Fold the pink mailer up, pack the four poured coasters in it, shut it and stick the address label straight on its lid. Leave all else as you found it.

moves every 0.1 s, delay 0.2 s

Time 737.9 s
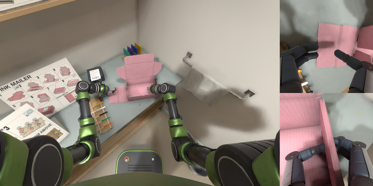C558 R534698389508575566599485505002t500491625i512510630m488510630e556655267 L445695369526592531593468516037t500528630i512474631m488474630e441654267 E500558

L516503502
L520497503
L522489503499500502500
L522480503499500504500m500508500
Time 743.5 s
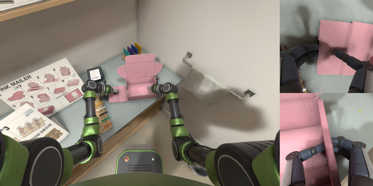C558 R534698389502576565600493505002t500491626i512510630m488510630e557655267 L446699370506596527598490517037t500528630i512474631m488473631e443654268 E500558

R499504498500500496500 L504493500
R499504498500500496500 L504492500
R499504498501500496500 L505489500m500504499
L506484500
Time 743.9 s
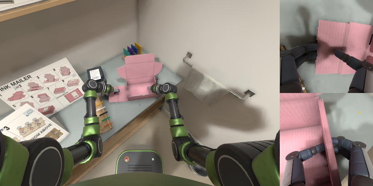C558 R534698389505576565599489505002t500491626i512510630m488510630e557655267 L447697371505596527598490517039t500528630i512472631m488471631e444654268 E500558

R499503498500500498500 L509479501i500502499m500505499
L513476501
L518475502i500503499m500506499
L521478503m500507498
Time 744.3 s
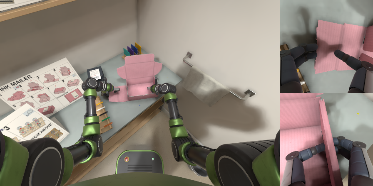C558 R535698389507575566599486505002t500491625i512510630m488510630e557655267 L449692371505596527598490517040t500528630i512472631m488470631e444654269 E500558

L518484502i500504499
Li500501500m500508498
Lm500509498
Li500499500
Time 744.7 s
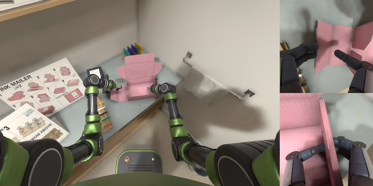C558 R534698389507575566599486505002t500491626i512510630m488510630e556655267 L453686372505596527598490517038t500528630i512475630m488471631e445654270 E500558

Lm500509498
hold
hold
Lm500507499
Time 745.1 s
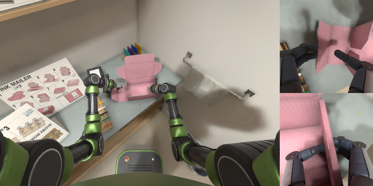C558 R534698389507575566599486505002t500491626i512510630m488510630e556655267 L454686372505596527598490517037t500528630i512474630m488473630e445654271 E500558

hold
hold
L490505497502500493500m500506500
L478510495503500487500
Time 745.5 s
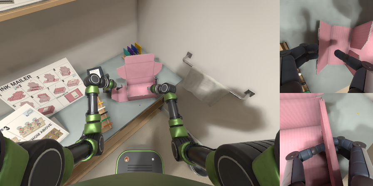C558 R534698389507575566599486505002t500491626i512510630m488510630e556655267 L454686372505596527598490517037t500528630i512474630m488474629e445654271 E500558

L472519494503500482500
L474525495503500481500m500503500
L483529496503500486500
L492528498m500500501
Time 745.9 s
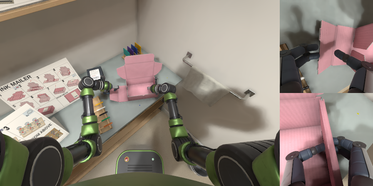C558 R534698389507575566599486505002t500491626i512510630m488510630e556655267 L447690371520594529595475516035t500528630i512474630m488478630e442654269 E500558

L501521499m500496501
L508512501m500495501
L516504502500500499500m500496500
L521498503500500500500m500498500
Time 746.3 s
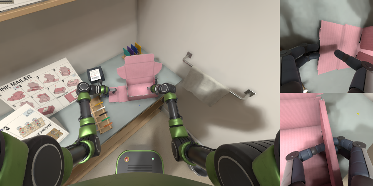C558 R534698389507575566599486505002t500491626i512510630m488510630e556655267 L446697370526591531593468516036t500528630i512474630m488475631e441654268 E500558

L523489503500500502500
L523479503499500505500
Rt500508498i500483487m500481486 L525467503498500509500i500509498m500509499
Rt500512491i500484491m500484491 L528459503498500512500i500513497m500513498
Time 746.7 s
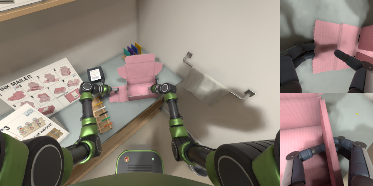C558 R535698389507575566599486505002t500492625i512511630m488511630e557655267 L451695371524592531594470516047t500528630i512464633m488463632e442654268 E500558

L534456504498500514500i500516497m500516498
L539458505498500514500i500516497m500517498
L544460506498500510500m500515498
R497503497 L548460508i500499500
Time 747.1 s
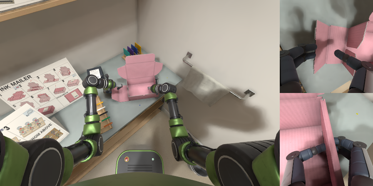C558 R535698389507575566599486505002t500492624i512512631m488512630e556655267 L458683373510595528597485517037t500528630i512476630m488471631e445654271 E500558

L554465508i500495501
L559471509m500504499
L560482509m500502500
L556490509m500500499
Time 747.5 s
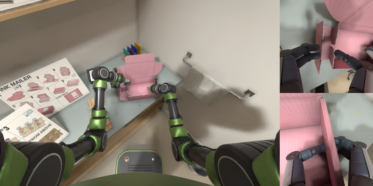C558 R535698389507575566599486505002t500492624i512511631m488511630e556655267 L474672375505596527598490517033t500528630i512475630m488480629e450652277 E500558

L540496505m500498500
Lm500497500
L508499500m500497501
Lm500497501
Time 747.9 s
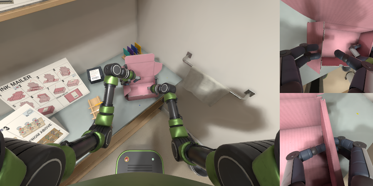C558 R534698389507575566599486505002t500492624i512511631m488511630e556655267 L488669378505596527598490517035t500528630i512474630m488478629e454650281 E500558

Lm500497501
Lm500497501
L497500499t500504499i500496500m500493501
Rt500511493i500484489m500483490 L481498497501500501500t500511506i500489507m500485508
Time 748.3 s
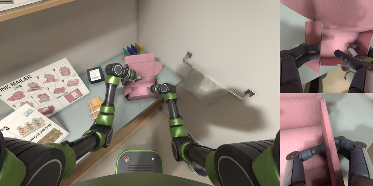C558 R534698389508575566599486505002t500492624i512511631m488511630e556655267 L489669378506596527598490517036t500528630i512474630m488475630e454650281 E500558

L463496494502500502500m500483509
L449492491503500503500t500507506m500486508
L442489489505499503500m500492504
L441485487506499504500m500500501
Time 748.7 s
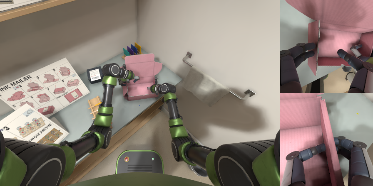C558 R534698389507575566599486505002t500492624i512511630m488511630e556655267 L478668376504596529598491517061t500538636i512463637m488457639e452651279 E500558

L440485486507499505500m500505498
L439488486506500505500m500507498
L437495487504500505500m500505498
L435502488502500506500
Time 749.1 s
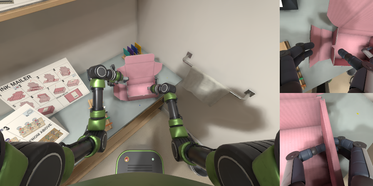C558 R534698389507575566599486505002t500492625i512511630m488511630e556655267 L462664373500594535598494517060t500538636i512463637m488460638e447653274 E500558

L437507489501500506500
L454506492
L473504495
hold
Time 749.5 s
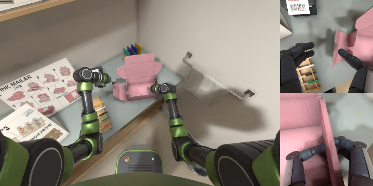C558 R534698389507575566599486505002t500492625i512511630m488511630e556655267 L443665370495593537599498516058t500538636i512463637m488463637e443653271 E500558

hold
hold
hold
L498515499495499500500
L496532499491499499500
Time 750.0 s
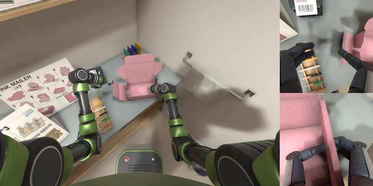C558 R534698389507575566599486505002t500492625i512511630m488511630e556655267 L440665369494593537599499517058t500538636i512463637m488463637e442653271 E500558

L496548500488499498500
L500553501489500498500
L519540504492500499500
L538521506496500499500
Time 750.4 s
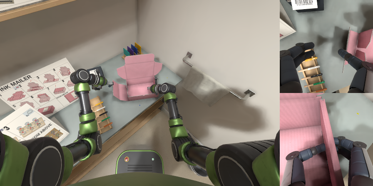C558 R534698389507575566599486505002t500492625i512511630m488511630e556655267 L439675369495596529598500517058t500538636i512463637m488463637e442653272 E500558

Rt500511494m500483489 L545502506499500495500
L541491505501500491500
L536486504502500487500
L534486504503500485500
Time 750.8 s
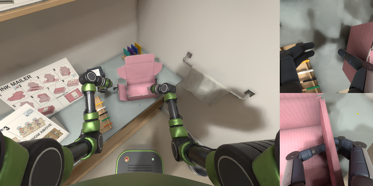C558 R534698389507575566599486505002t500492625i512511630m488511630e556655267 L449682371498597524598498517058t500538636i512463637m488463637e444653273 E500558

L536489505503500484500
L538493505503500484500
L540498505503500484500
L541503505503500484500t500501500
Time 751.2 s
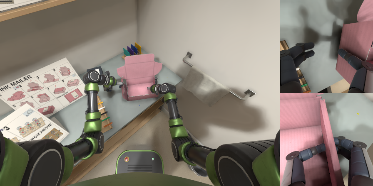C558 R534698389507575566599486505002t500492625i512511630m488511630e556655267 L460678373513596527597482517058t500538636i512463637m488463637e445653272 E500558

L538507505503500484500
L534511504503500484500
L530514503503500484500
L527517502503500484500t500503500
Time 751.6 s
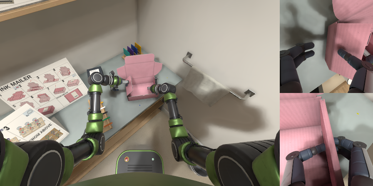C558 R534698389507575566599486505002t500492625i512511630m488511630e556655267 L474679375531590530592463516057t500537636i512463637m488463637e446653271 E500558

L519514502
L511509501502500493500
L504504500t500501501
hold
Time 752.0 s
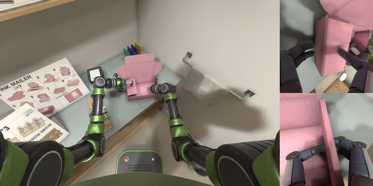C558 R534698389507575566599486505002t500492625i512511630m488511630e556655267 L481683376542585532586451515059t500539636i512463637m488463637e447654270 E500558

hold
hold
L504508501501499506500t500495494i500504494m500505494
L507514502502498512500t500487493i500512493m500512493
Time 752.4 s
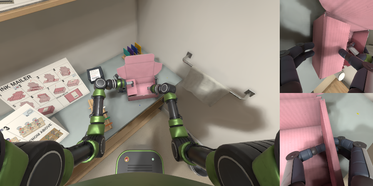C558 R534698389507575566599486505002t500492625i512511630m488511630e556655267 L481683376544584533585449515060t500540636i512463637m488463637e447654269 E500558

L507517503505496519500t500486494i500512494m500512494
L504515504507495523500t500500501i500511498m500511498
L502513504509495525500i500511500m500497501
Rt500510495i500484489 L501511504510496526500t500496497i500501499m500503499
